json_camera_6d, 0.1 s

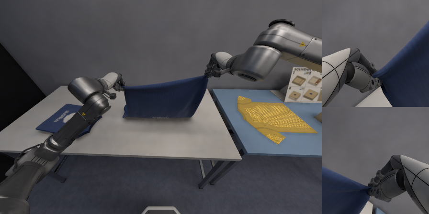R 229 -163 534, -4 27 96, -8 -96 27, 0, tips 17 39 135, 26 52 135, 7 56 138, -11 51 131. L -208 -104 616, 13 28 95, -21 95 -25, 0, tips 18 -45 134, 26 -55 136, 6 -53 136, -11 -51 131. Base. Head 0 42. Camera 651, 0 -74 -67
{"right": {"position": [0.229, -0.163, 0.534], "rotation": [-0.996, 0.061, -0.061, -0.076, -0.960, 0.271], "gripper": 0.000, "thumb": [0.017, 0.039, 0.135], "index": [0.026, 0.052, 0.135], "middle": [0.007, 0.056, 0.138], "ring": [-0.011, 0.051, 0.131]}, "left": {"position": [-0.208, -0.104, 0.616], "rotation": [0.970, 0.164, -0.177, -0.206, 0.946, -0.252], "gripper": 0.000, "thumb": [0.018, -0.045, 0.134], "index": [0.026, -0.055, 0.136], "middle": [0.006, -0.053, 0.136], "ring": [-0.011, -0.051, 0.131]}, "base": [0.000, 0.000, 0.000], "head": [-0.001, 0.732]}

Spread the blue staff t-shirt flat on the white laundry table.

{"right": {"position": [0.228, -0.157, 0.534], "rotation": [-0.996, 0.060, -0.062, -0.075, -0.957, 0.280], "gripper": 0.000, "thumb": [0.022, 0.081, 0.113], "index": [0.018, 0.029, 0.123], "middle": [0.005, 0.039, 0.129], "ring": [-0.011, 0.052, 0.131]}, "left": {"position": [-0.208, -0.099, 0.616], "rotation": [0.970, 0.163, -0.178, -0.206, 0.943, -0.261], "gripper": 0.000, "thumb": [0.023, -0.083, 0.113], "index": [0.018, -0.030, 0.124], "middle": [0.005, -0.039, 0.128], "ring": [-0.011, -0.051, 0.131]}, "base": [0.000, 0.000, 0.000], "head": [-0.001, 0.730]}
